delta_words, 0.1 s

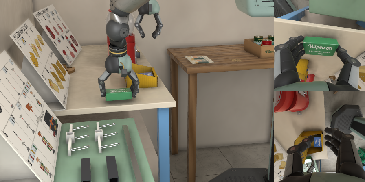R 42 283 1657, -3 100 -1, 100 3 8, 29, tips 0 -24 145, 23 23 146, 0 23 147, -23 23 146. L -77 422 1298, -3 97 22, -98 1 -18, 88, tips 0 56 145, 23 -50 146, 0 -50 146, -23 -50 146. Base. Camera 460, -1 31 95, 100 3 0

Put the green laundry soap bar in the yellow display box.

R right 0 tipaway 0 open 1t500500500i500500500m500500499r500500500 L right 6 up 41 near 4 ccw 3 close 15t500486500i500508500m500508500r500508500 B500500500
